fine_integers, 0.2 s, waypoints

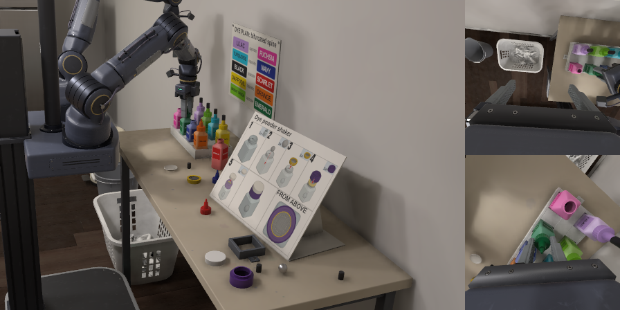R 485 109 958, -1 -1 -100, 78 63 -1, 31. L 494 359 1153, 0 0 -100, 0 -100 0, 110. Base. Camera -199 -1847 1582, 39 85 -36, 92 -39 6
48522,10867,95843,-13470,-28350,173,3107,49432,35882,115297,31407,1,-30,11000,0,0,0

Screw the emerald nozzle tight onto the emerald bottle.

48480,10864,95811,-13726,-28238,92,0,49424,35899,115293,31417,1,-14,11000,-2,7,1
